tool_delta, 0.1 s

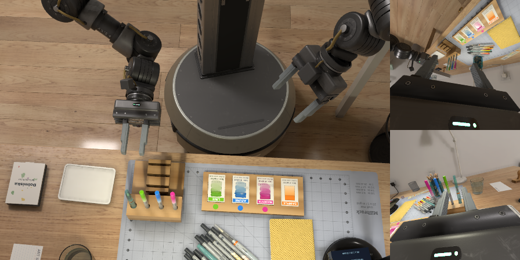R -155 1056 401, -7 1 -100, -100 0 7, 32. L 199 923 462, -51 82 -26, 45 0 -89, 80. Camera 1221, -1 92 39, 100 1 0

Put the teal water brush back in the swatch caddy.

done
